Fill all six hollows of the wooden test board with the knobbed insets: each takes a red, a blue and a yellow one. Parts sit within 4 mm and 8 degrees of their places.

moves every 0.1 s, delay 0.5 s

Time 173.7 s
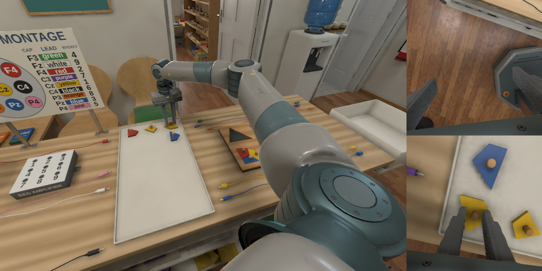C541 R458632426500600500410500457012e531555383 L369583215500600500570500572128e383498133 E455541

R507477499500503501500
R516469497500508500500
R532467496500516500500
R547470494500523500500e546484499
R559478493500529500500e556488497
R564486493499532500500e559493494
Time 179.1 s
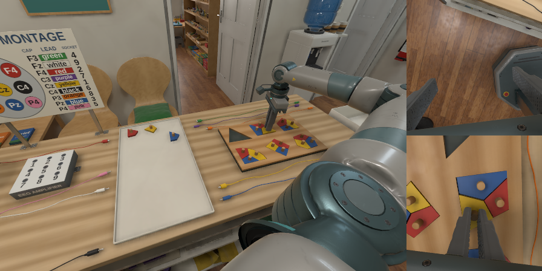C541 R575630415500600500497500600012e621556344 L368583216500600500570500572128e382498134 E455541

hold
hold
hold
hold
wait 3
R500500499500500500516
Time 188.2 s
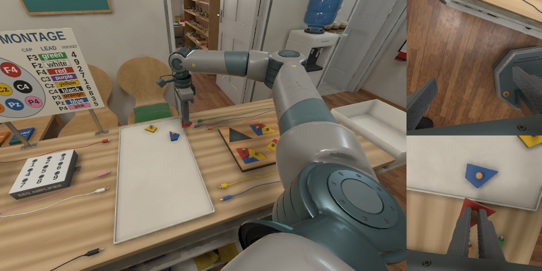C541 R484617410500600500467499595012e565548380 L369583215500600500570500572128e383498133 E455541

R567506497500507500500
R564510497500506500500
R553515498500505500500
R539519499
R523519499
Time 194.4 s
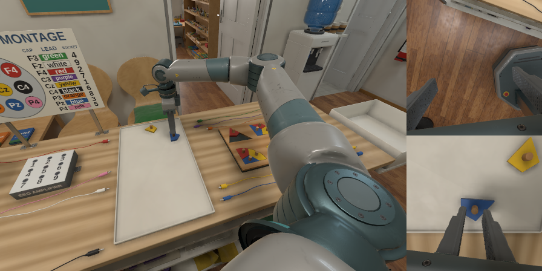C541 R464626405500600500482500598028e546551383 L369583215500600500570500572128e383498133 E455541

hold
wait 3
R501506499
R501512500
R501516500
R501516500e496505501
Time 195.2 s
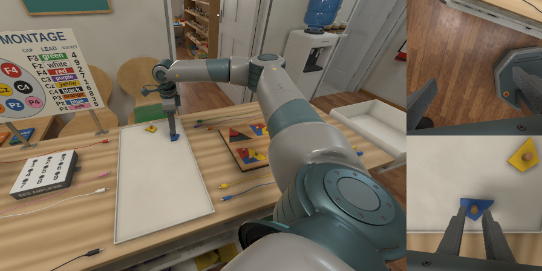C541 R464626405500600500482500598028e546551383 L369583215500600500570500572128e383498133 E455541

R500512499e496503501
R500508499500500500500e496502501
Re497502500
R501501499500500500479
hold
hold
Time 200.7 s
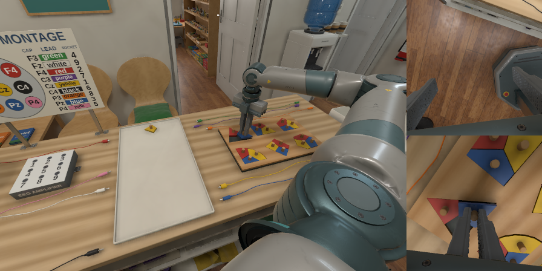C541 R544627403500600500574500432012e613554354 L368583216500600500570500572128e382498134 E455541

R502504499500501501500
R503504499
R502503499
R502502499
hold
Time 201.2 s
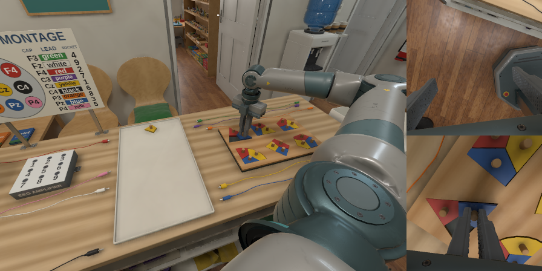C541 R544630403501600500574500432012e613554354 L368583216500600500570500572128e382498134 E455541

hold
R501501499500500500516
R501500499
R501496499
R499488499
R493477500
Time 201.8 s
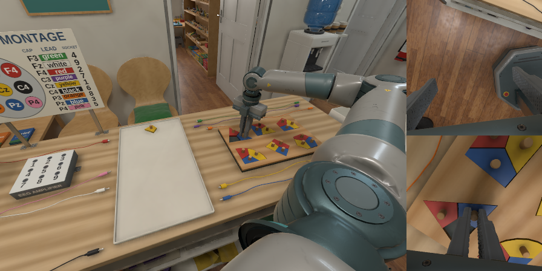C541 R544631403500600500573500432012e613554354 L368583216500600500570500572128e383498134 E455541

R484469501
R467469505
R452474507
R440481509e455491536 Le500499501
R435487509500501499500e449489537
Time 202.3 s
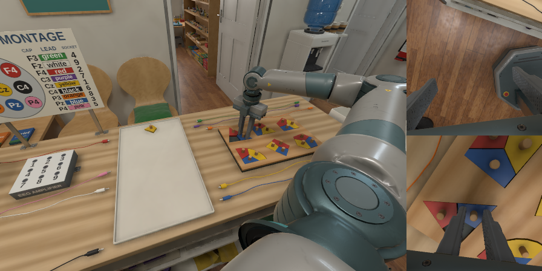C541 R544628403500600500573500432028e613554353 L368583216500600500570500572128e382498134 E455541

R434492509e446487535
R434496509
R433498509
R433499509
R433499509501501501500
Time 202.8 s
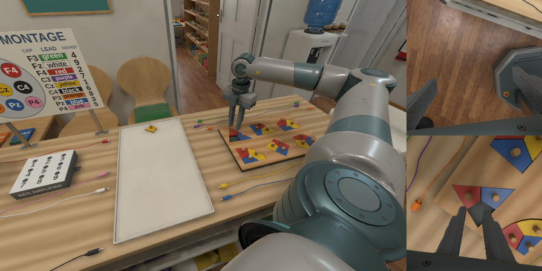C541 R527619405500600499573500432028e599551365 L368583216500600500570500572128e383498134 E455541

R433499509
R433499509
R433499510
R433499510
R433499510e429495508
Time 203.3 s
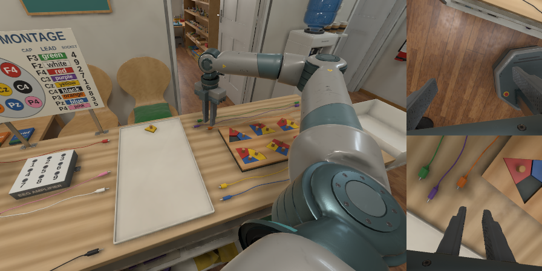C541 R499617409501600499573499431028e575548377 L369583215500600500570500572128e383498133 E455541

R433499509501501500500
R434500509
R435503509
R438507509
R447512508
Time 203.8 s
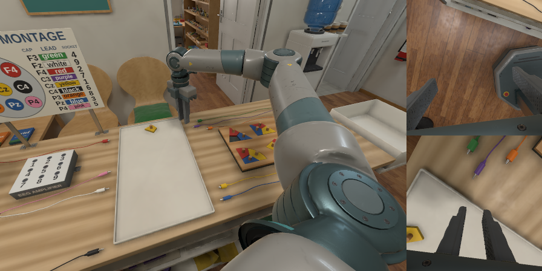C541 R471617413500600499572499431028e547547383 L369583215500600500570500572128e383498133 E455541

R459516506501500501500
R475516504
R488514502
R496508501
hold
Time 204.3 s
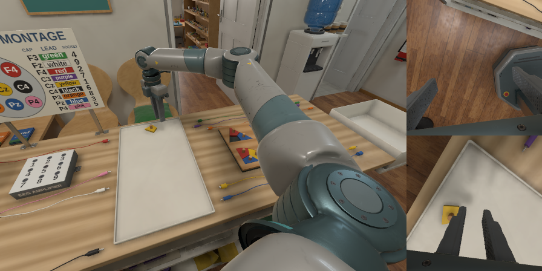C541 R444619417501600499571499430028e518547381 L369583215500600500570500572128e383498133 E455541

hold
R501500500
hold
hold
hold
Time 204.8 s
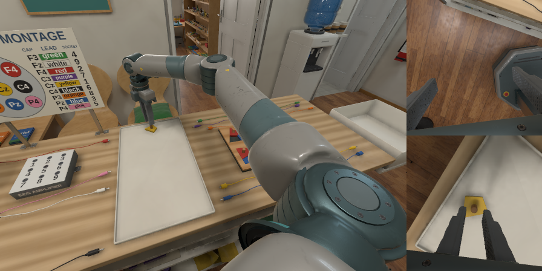C541 R435625418500600500571500430028e510551379 L369583215500600500570500572128e383498133 E455541

hold
R502499500
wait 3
R502506499
R503512499
R503517499
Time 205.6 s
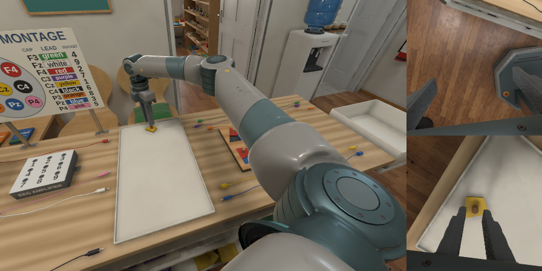C541 R435625419500600500571500430028e510551379 L369583215500600500570500572128e383498133 E455541

R502516499
R501512500
R501507500
hold
R501501499
hold
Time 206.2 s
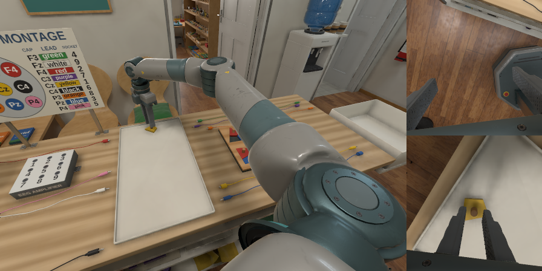C541 R435629418500600500571500430028e511553379 L369583215500600500570500572128e383498133 E455541

R501500499500500500479
hold
hold
hold
R501496500
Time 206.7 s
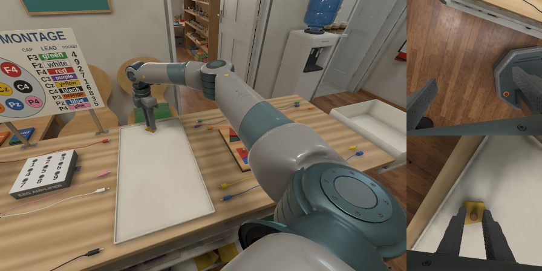C541 R435632418500600500571500430028e510554379 L369583215500600500570500572128e383498133 E455541

R501491500
R505482499500499500500
R512472497500498500500
R525467494500495500500
R542467491500492500500
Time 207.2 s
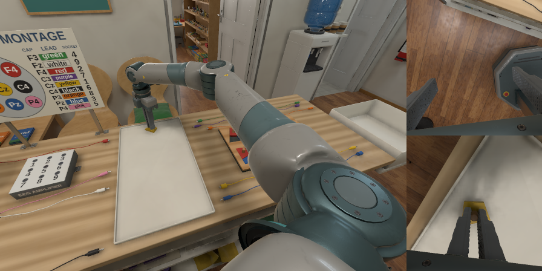C541 R435632418500600500571500430012e510554379 L369583215500600500570500572128e383498133 E455541

R556474488499489500500
R564482486499487500500
R568490485498486500500
R569495485499486500500
R570498485499486500500e569500495
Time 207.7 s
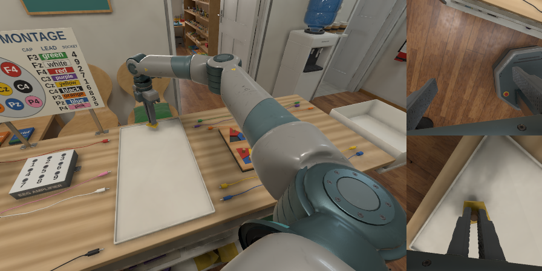C541 R442622417500600501575500433012e520549381 L369583215500600500570500572128e384498133 E455541

R570499484499486500500e568499491
R570499484499486499500
R569500484499486499500
R569500485499486499500
R569500485499486499500
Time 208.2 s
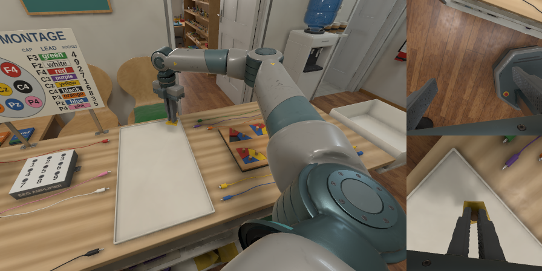C541 R469617412499600501586501449012e550547382 L369583215500600500570500572128e383498133 E455541

R569500485499486500500
R569501485499486500500
R568504485499486500500
R567508485500487499500
R559513486500490499500
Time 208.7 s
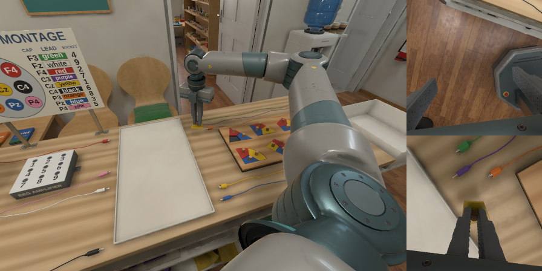C541 R501618406500600501595500470012e578548376 L369583215500600500570500572128e383498133 E455541

R547518489500493499500
R531520492
R517518496
R507513498500499500500
hold
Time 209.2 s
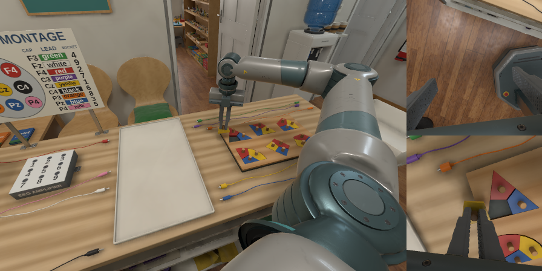C541 R525620401500600501599500486012e602552363 L368583216500600500570500572128e383498134 E455541

hold
hold
hold
hold
hold
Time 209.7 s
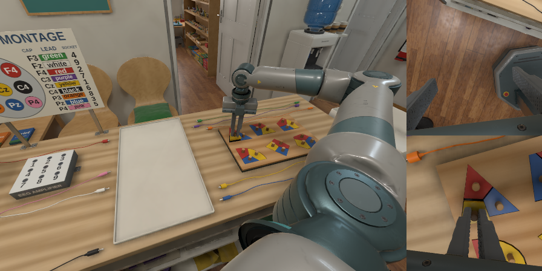C541 R534627399500600500599500490012e608554358 L368583216500600500570500572128e383498134 E455541

R499499499
hold
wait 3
R500500499
R500502499
R500504499
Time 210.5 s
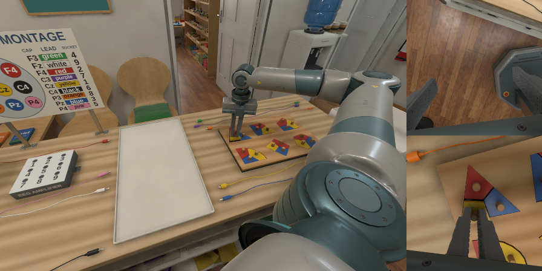C541 R533627399500600500600500490012e608554358 L368583216500600500570500572128e383498134 E455541

R501505499
R501505499
R500505499
R500505499
R500504499
hold
R501501499
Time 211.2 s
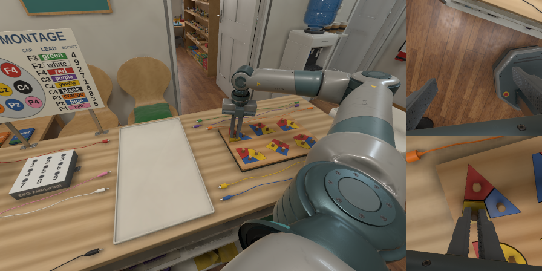C541 R533629399500600500600500490012e608554358 L368583216500600500570500572128e383498134 E455541

hold
hold
R500500499500500500516
hold
R500495499
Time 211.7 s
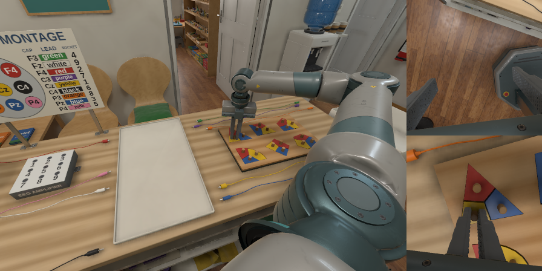C541 R533631399500600500599500490012e608554359 L368583216500600500570500572128e383498134 E455541

R500487499
R500474498
R499462496
R494452488
R488447478
R481449465
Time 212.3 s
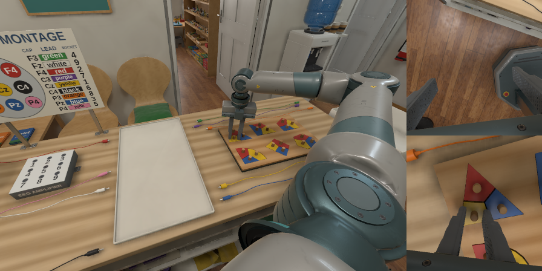C541 R533630399500600500600500490028e608554358 L368583216500600500570500572128e383498134 E455541

R476455456
R473463449
R472471446
R475479451e482490512
R478485458e483490511
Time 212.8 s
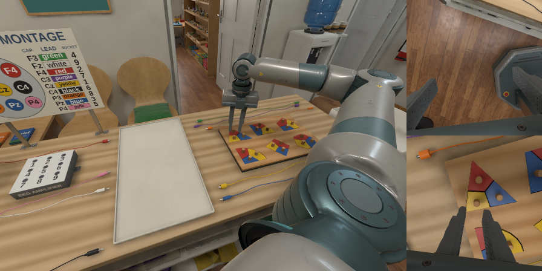C541 R531613395499600501599501490028e607552358 L368583216500600500570500572128e383498134 E455541

R484490469
R490494479
R495497488
hold
R500499497499500500500
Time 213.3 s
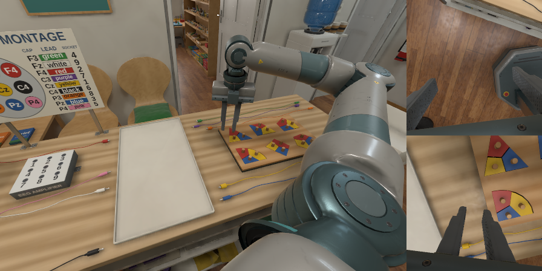C541 R519600373500600501599500490028e602549363 L368583216500600500570500572128e383498134 E455541

hold
hold
hold
hold
hold
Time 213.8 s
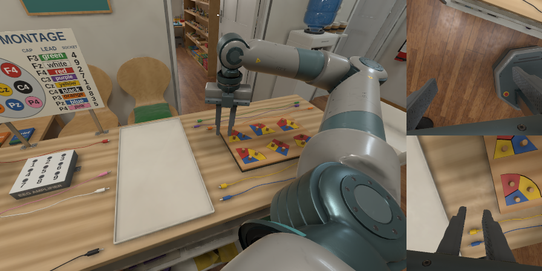C541 R516598368500600501599500490028e600548364 L368583216500600500570500572128e383498134 E455541

hold
hold
hold
hold
hold
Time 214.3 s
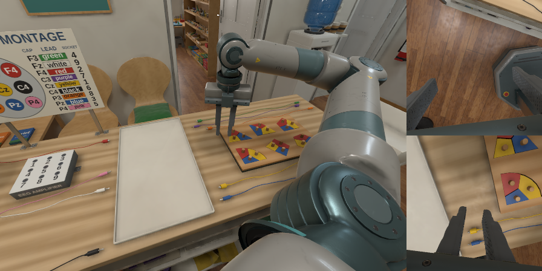C541 R516598368500600500599500490028e600548364 L368583216500600500570500572128e383498134 E455541

hold
hold
hold
hold
hold
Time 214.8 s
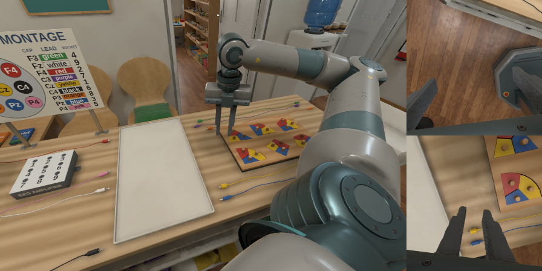C541 R516598368500600500599500490028e600548364 L368583216500600500570500572128e383498134 E455541

done
